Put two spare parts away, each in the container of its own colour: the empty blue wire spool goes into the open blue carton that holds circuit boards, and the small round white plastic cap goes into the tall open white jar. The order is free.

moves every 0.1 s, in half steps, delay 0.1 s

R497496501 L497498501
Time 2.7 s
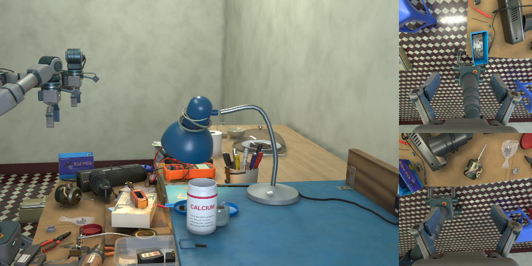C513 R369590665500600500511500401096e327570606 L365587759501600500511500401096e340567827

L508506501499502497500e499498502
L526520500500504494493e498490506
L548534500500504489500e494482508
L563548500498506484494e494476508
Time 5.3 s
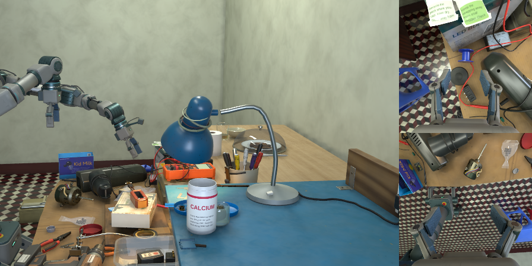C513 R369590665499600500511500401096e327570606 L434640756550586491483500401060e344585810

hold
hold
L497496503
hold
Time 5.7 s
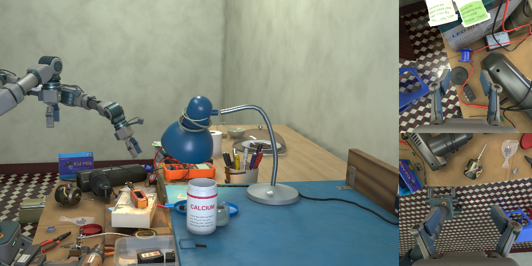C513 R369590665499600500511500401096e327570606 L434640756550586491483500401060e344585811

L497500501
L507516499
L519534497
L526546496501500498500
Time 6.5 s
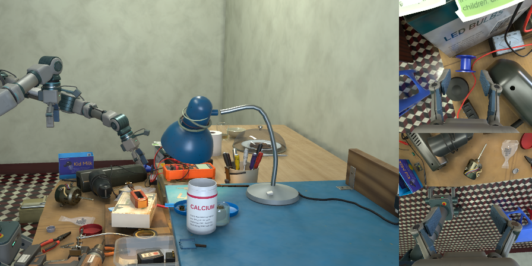C513 R369590665499600500511500401096e327570606 L443655754550586491483500401060e344592795

L514522497
L504512500
hold
hold
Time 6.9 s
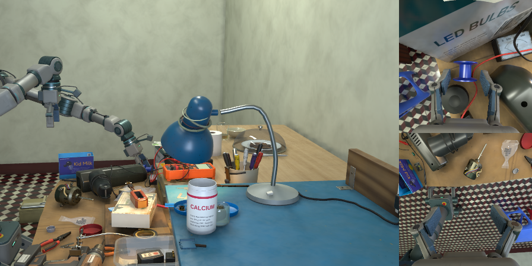C513 R369590665499600500511500401096e327570606 L445659753550586491483500401060e344593787

hold
hold
L495494502500500500482
hold
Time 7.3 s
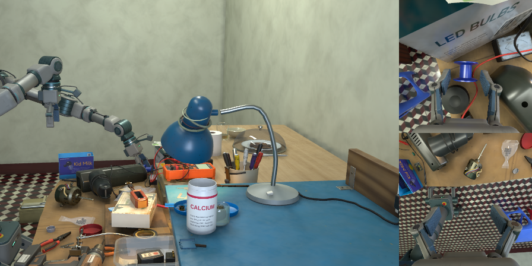C513 R369590665499600500511500401096e327570606 L445658754551586492483500401056e344593787

hold
L495496502498500499492
L493492501
L483478504
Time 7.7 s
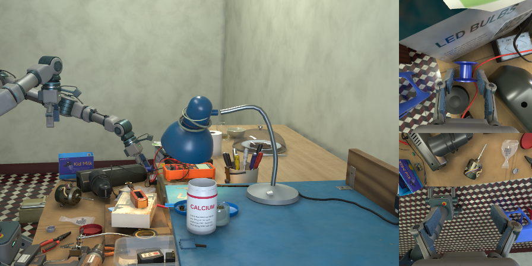C513 R369590665499600500511501401096e327570606 L445658754551586491483500401046e344593788

L472458506500500500504e503482560
L459436509
R497496503 L450422512
L448420511
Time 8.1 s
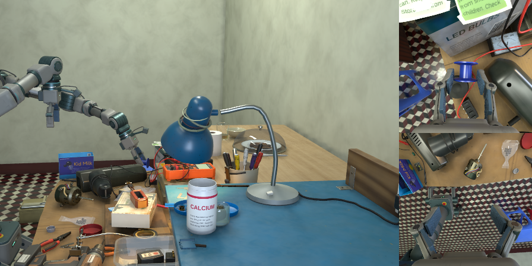C513 R369590665499600501511501401096e327570606 L438646755552585491483500401046e344587806

L453424509
L465440507
L474458504
L486478503
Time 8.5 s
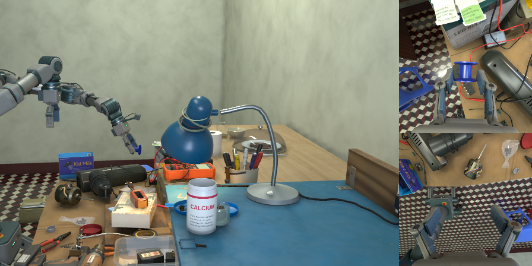C513 R368590665499600500511501401096e327570606 L430633756551585491483500401046e343582816

L496492500
hold
L497496501
L495494502500502500500
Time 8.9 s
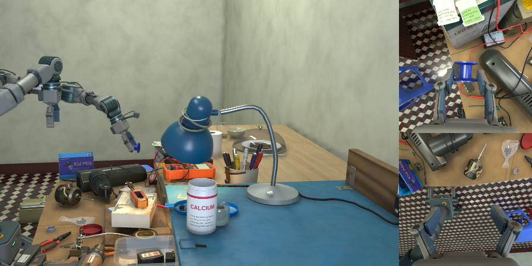C513 R369590665499600500511501401096e327570606 L430633756551586491483500401046e343582816

L484492498502508501500
L470488494503514503500e498490510
L456484492505522504500e494486519
L444480488504528506500e493488523
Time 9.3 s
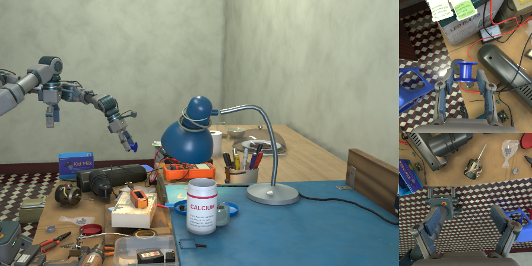C513 R369590665499600500511501401096e327570606 L424631755548587488472502404046e342580820

L439480485505532509500
L436482486505532509500
L436482486505532509500
L436484486505534509500
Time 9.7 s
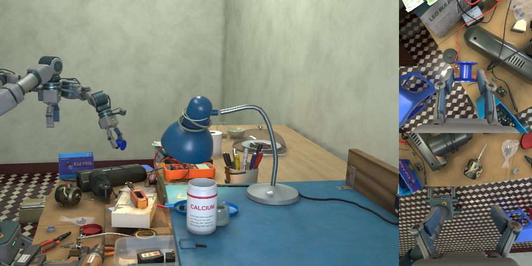C513 R369590665499600500511501401096e327570606 L410627752540590481450504413046e339578826

L434486486506534507500
L434488488508532508500
L433488489507532509500e496488509
L435490490505534509500e496488509
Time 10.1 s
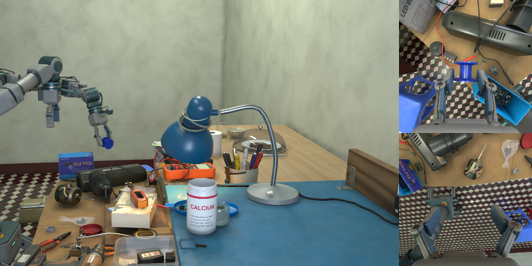C513 R369590665499600500511501401096e327570606 L396625749530593477430505429046e338576830

L435494490505534509500
L433494489505532509500
L432496491505532509500
L434498492505534509500
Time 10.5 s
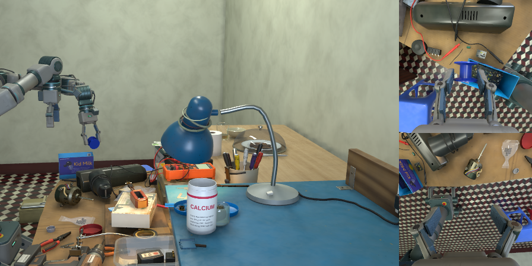C513 R369590665499600500511501401096e327570606 L382625747519595475414503448046e336575832

L436498493505532509500
L441498495506528507500
L454498496505522504500
L469498496503516503500
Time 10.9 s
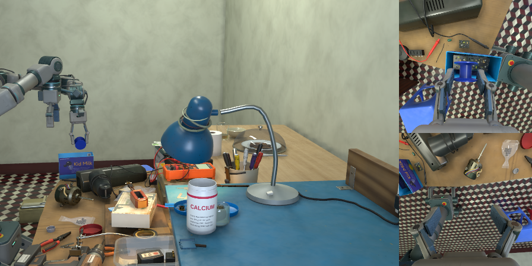C513 R368590665499600500511501401096e327570606 L370625745509597476405501468046e336575833

L484498498501508503500e504494495
hold
hold
hold
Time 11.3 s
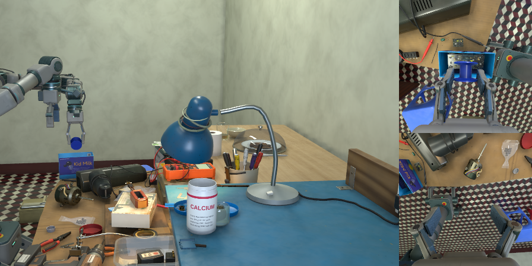C513 R369590665499600500511500401096e327570606 L368625745507597477404500471046e336574833

L491516496
L484536491
L485546494
L493546497
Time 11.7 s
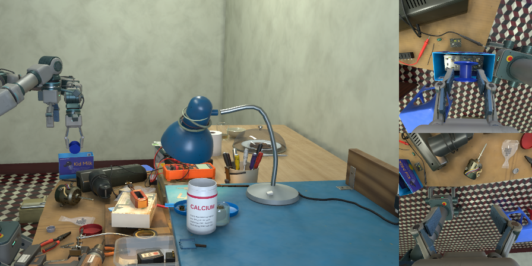C513 R369590665499600500511501401096e327570606 L366632743507597477404500471046e336578832

L496546500
L497544503
L499540502
L499534502
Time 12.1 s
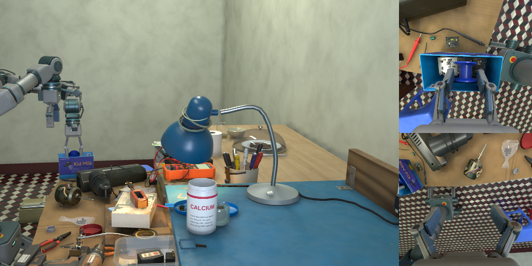C513 R368590665499600500511500401096e327570606 L366643743507597477404500471046e336584831

L497518501500500500500
L497504501500500500514
L497498501500500500513
hold
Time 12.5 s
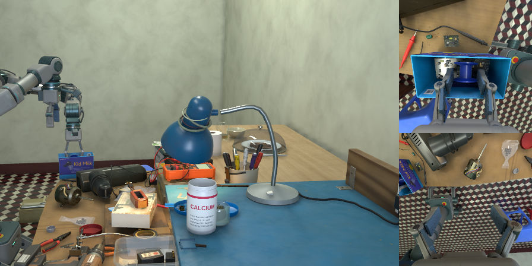C513 R368590665499600500511500401096e327570606 L366646743507597477404500471058e335585831

hold
hold
hold
R502510486500502500500e487496490 L499476502
R506526466500506500491e467492475 L499456502
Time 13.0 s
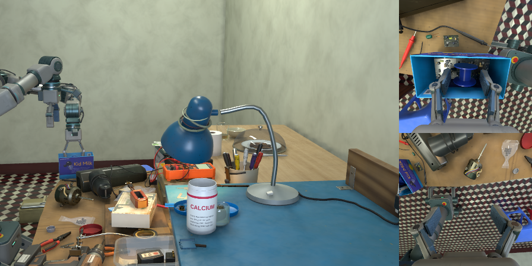C513 R369591664499600500510500401096e326570605 L366644743507597477404500471059e336584831

R508538445500510500500e453490467 L497440501
R512546434499512497486e450498468 L497428501
R515552428499512497500e450508470 L500418500
R514556426500512500493e457510478 L499414502
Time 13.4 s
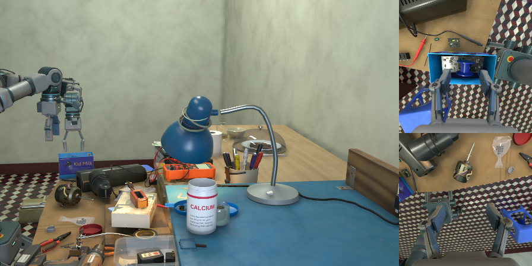C513 R372602649500600500502500400081e315569598 L366629743507597477404500471059e336576832

R514556424500512500500e462508482 L499416502
R514554424498514499493 L499422502
R514554424499514497500 L500440500
R516556424499512497493 L499460502e502476494
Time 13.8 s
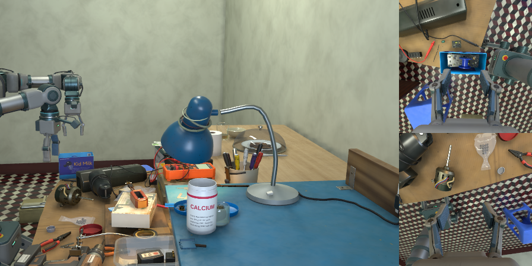C513 R376615632499600501492501400068e306570594 L366613743507597477404500471059e337568832

R516556426498512499500 L497480501
R516554426498512499493
R516556426499512497500
R516556424499514497492
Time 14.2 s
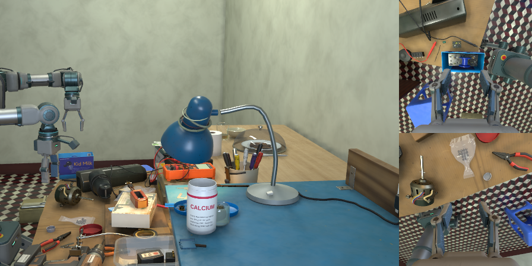C513 R379629615499600501483500402055e302571593 L366611743507597477404500471059e337566832

R515552428498514499500
R514546436498510499500
R508534454499508497500
R506522470499506497500
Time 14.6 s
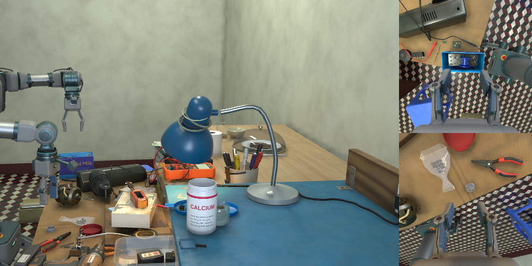C513 R382640600499600500474500403048e303574593 L366611743507597477404500471059e337566832

R504508486
hold
hold
hold
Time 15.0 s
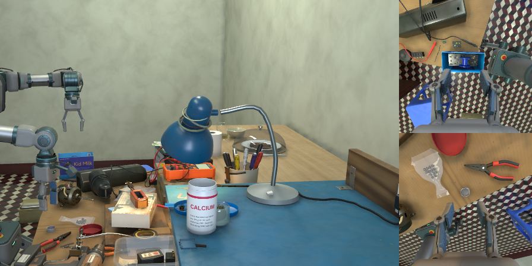C513 R383641598500600500473500404048e303574593 L366611743507597477404500471059e337566832

hold
hold
R497494503
R496492505
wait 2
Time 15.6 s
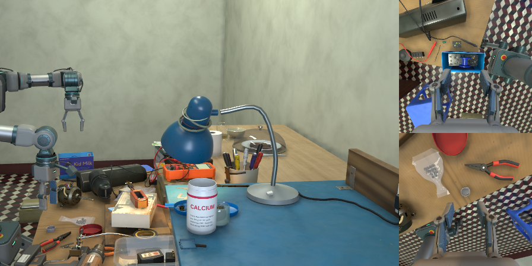C513 R383641599500600500473500404048e303574593 L366611743507597477404500471059e337566832

R500516500
R501540498
R501554498 L499498502
R501558498
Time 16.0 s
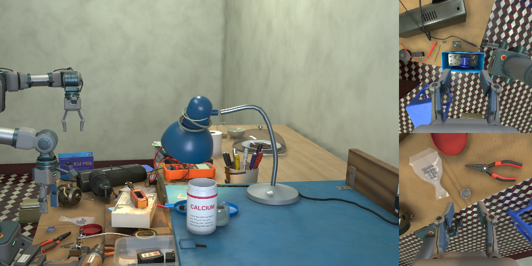C513 R383647598500600500473500404048e305576594 L366611743507597477404500471059e337566832

R500550500
R499538502
R497530501
R497524501500502500500
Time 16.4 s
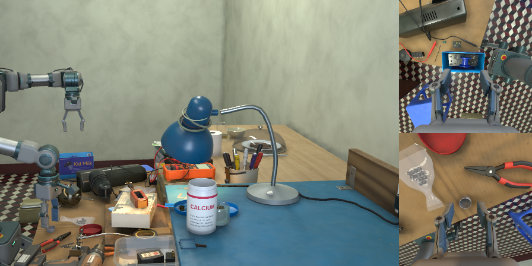C513 R384658598500600500473500404048e307580595 L366611743507597477404500471059e337566832

R497512501
hold
hold
R499494502498500499475
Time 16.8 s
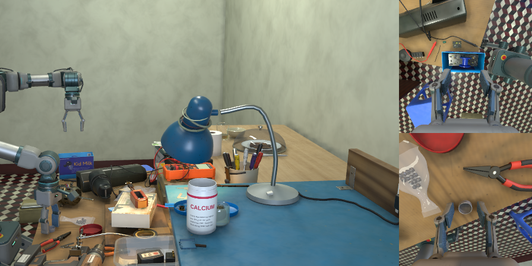C513 R384661598500600500472500404048e307580595 L366611743507597477404500471059e337566832

R499496502
hold
hold
R497496501500500500492
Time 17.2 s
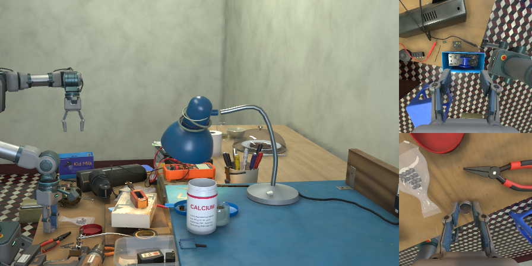C513 R384661598500600499472499404027e307580596 L366611743507597477404500471059e337566832

hold
hold
hold
R497472501
R499446502
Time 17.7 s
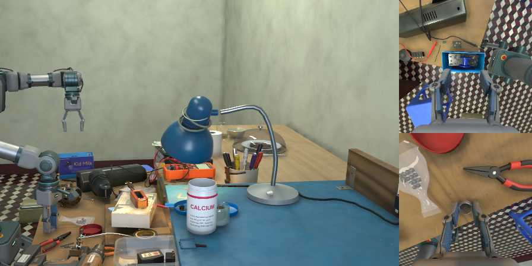C513 R384659598500600499472499404027e307580595 L366611743507597477404500471059e337566832

R503426503501500498500
R506418507
R519412512499502497500
R534410518496502494500
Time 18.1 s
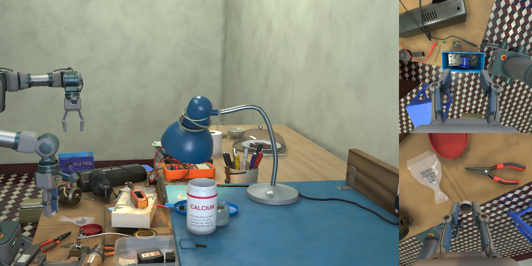C513 R386642599502600500472500404027e305575594 L366611743507597477404500471059e337566832

R546412526495502491500
R553414529496504490500e539488516
R555414529496506488500
R555412529496504488500
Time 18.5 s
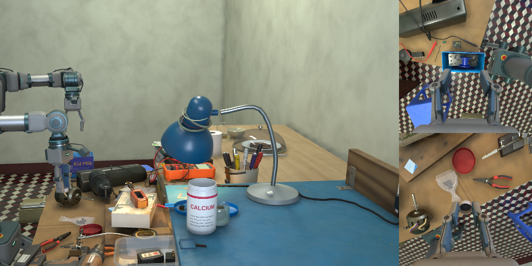C513 R397623604509600496469499405027e312573597 L366611743507597477404500471059e337567832

R553414529496504490500
R553416529496504488500
R555416529495504487500
R555414529495504487500
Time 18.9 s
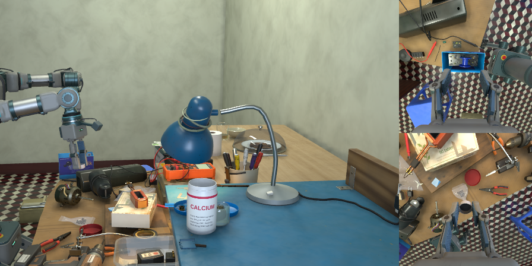C513 R410605610517598493466500406027e323569603 L366611743507597477404500471059e337566832

R552414530496504488500
R552414530496504488500
R553414529494504489500
R555414529494504489500
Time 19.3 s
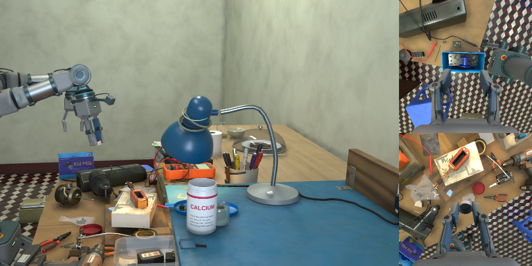C513 R422587617525596490463500407027e334563612 L366611743507597477404500471059e337566832

R551418528495504487500
R546424526495504487500
R535440521496504490500
R524460516
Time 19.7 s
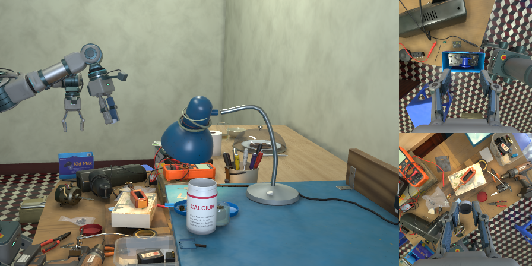C513 R433571622532594487460500408027e343554623 L366611743507597477404500471059e337566832

R510478506
R501490503499500497500
hold
hold
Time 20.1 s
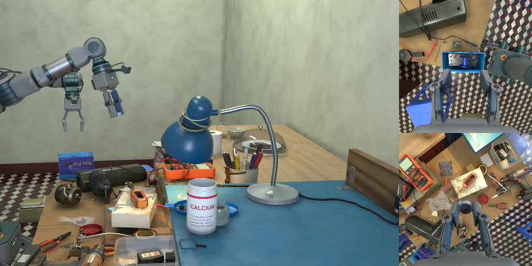C513 R434569623533593486460500408027e344552625 L366611743507597477404500471059e337566832

hold
hold
R495498502
hold
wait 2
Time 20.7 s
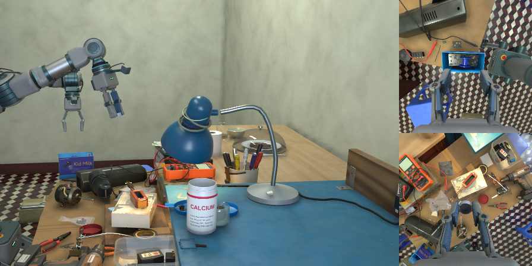C513 R434569622533593486460500408027e344553625 L366611743507597477404500471059e337566832

B500498500
B502490500
B504479500
B505468500
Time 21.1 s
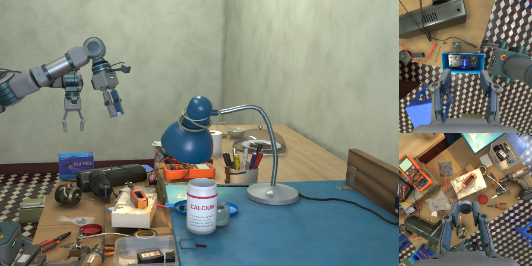C513 R435568621533593485460499408027e345553620 L367611741507597476404500471059e339566827

B506458500
B508450500
B509444500
B509441500
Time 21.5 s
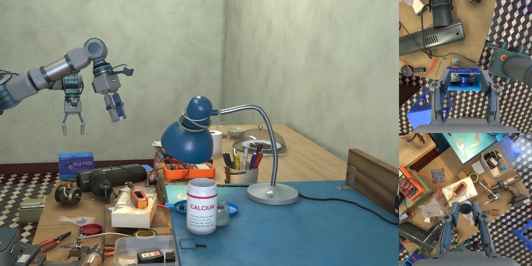C513 R441569597533593486460500408027e350553599 L373611718507597477404500471059e345566805

B510438500
B511437500
B510437500
B509440500
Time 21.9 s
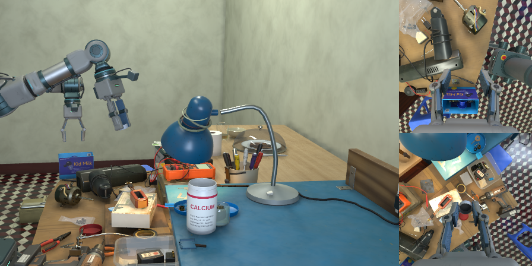C513 R449569570533593486460500408027e358553572 L380611690507597477404500471059e352566779

B509444500
B508451500
B507459500
B505468500
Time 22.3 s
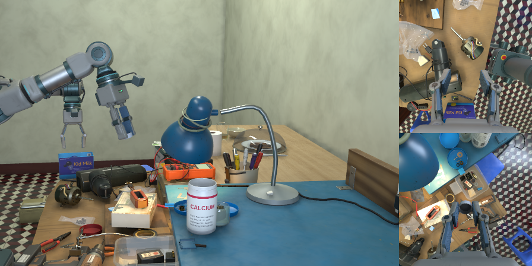C513 R455570547533593486460501408027e364553551 L386611668507597477404500471059e357566758

B503478500
B502489500
B504495500
B511491500
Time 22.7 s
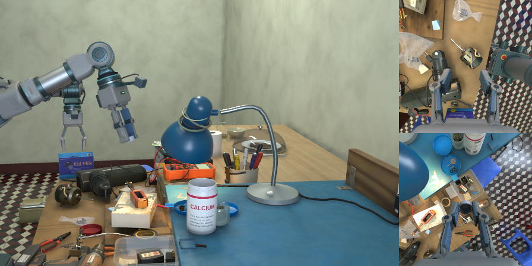C513 R457569542533593486460500408027e366552545 L388611663507597477404500471059e359567753

B521481500
B530472500
B537465500
B542461500
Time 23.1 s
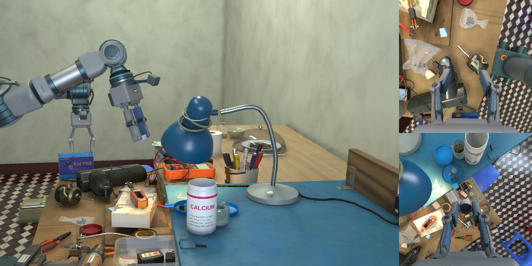C513 R470568534533593485460500408027e380553535 L402611654507597476404500471059e373566741

B545460501
B544463501
B540467500
B533472500
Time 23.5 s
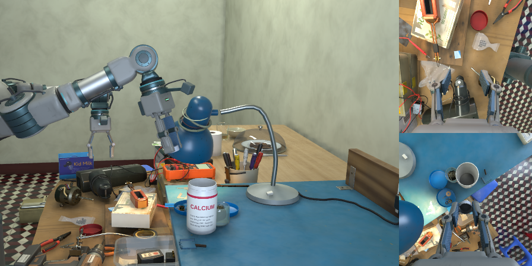C513 R492570517533594486460500408027e400553520 L423611637507597477404500471059e394566727

B525479500
B515487500
hold
hold
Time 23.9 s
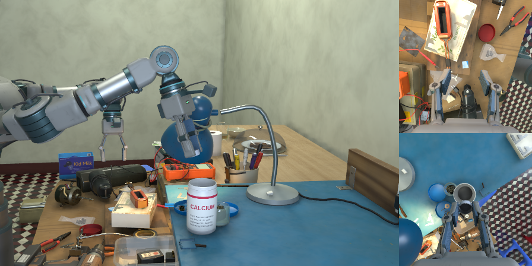C513 R500569512533593486460500408027e408552515 L431611633507597477404500471059e401566723

hold
hold
hold
hold
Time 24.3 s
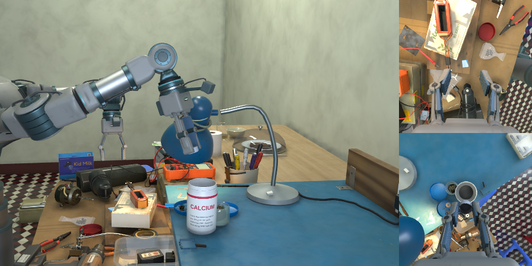C513 R499569514533593486460500408027e408553515 L430611634507597477404500471059e401567722

hold
hold
hold
hold
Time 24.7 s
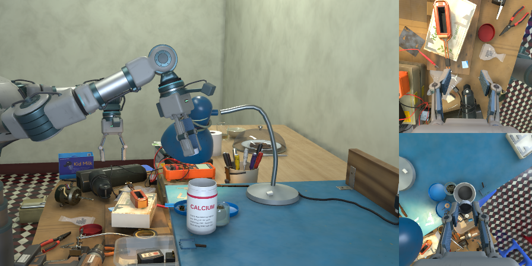C513 R499569512533593486460500408027e408553515 L430611633507597477404500471059e401566721

R506518500
R517540496
R519546495
R517542496
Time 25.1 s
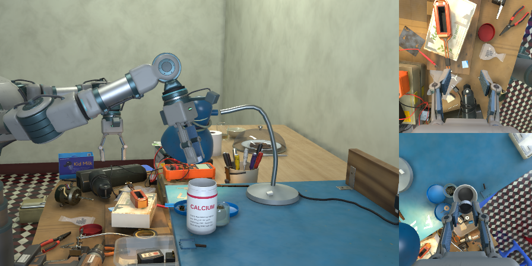C513 R502576512533593486460500408027e410555516 L430611633507597477404500471059e401566722

R512536496
R510532498
R508526497
R507522499
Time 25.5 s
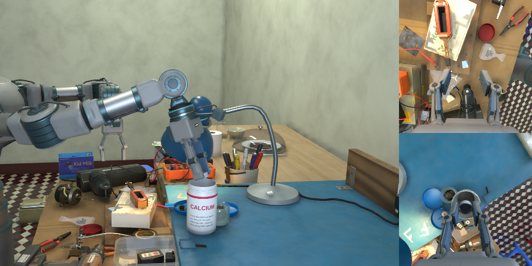C513 R506585510533593486460500408027e411559517 L430611633507597477404500471059e401566722

R502512501
R497500501500502500515
R495496502500500500505
hold
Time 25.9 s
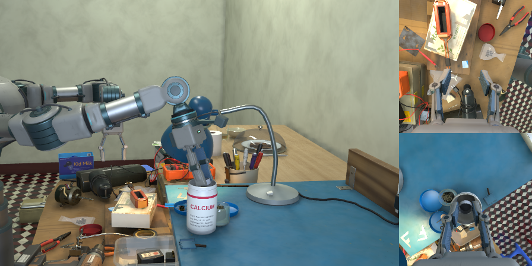C513 R506587510533593486460500408032e411559518 L430611633507597477404500471059e401566722

hold
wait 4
R496494500
hold
hold
